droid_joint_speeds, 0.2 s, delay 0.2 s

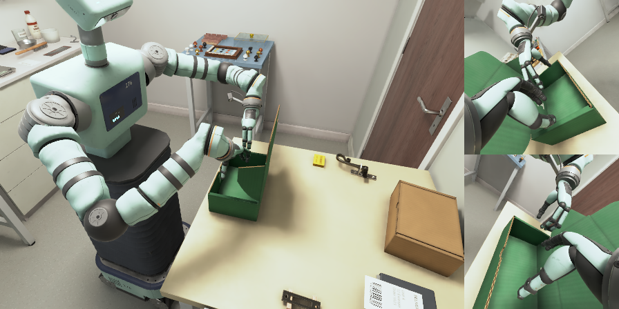R joints 62 40 -40 103 97 -84 20, 497 -28 117, 2 7 -100, 39 92 8, 81, tips 13 -11 103, 18 88 105, 3 90 106. L joints 60 52 -40 104 111 -74 3, 495 88 127, 1 -16 -99, -31 94 -15, 32, tips 13 -17 104, 17 -60 105, 3 -62 105. Torso joints 239. Base. Camera 700 -616 677, -26 73 -63, 94 35 1

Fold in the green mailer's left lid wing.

[-0.32, -0.19, -0.11, -0.17, -0.44, 0.24, -0.24, 0.00, 0.000, 0.000, 0.000, 0.000, 0.000, 0.000, 0.000, 0.000, 0.000, -0.48, 0.16, 0.51, -0.47, 0.80, -0.11, -0.90, 0.63, 0.000, 0.000, 0.000, 0.000, 0.000, 0.000, 0.000, 0.000, 0.000, 0.005, 0.000, 0.000, 0.00]
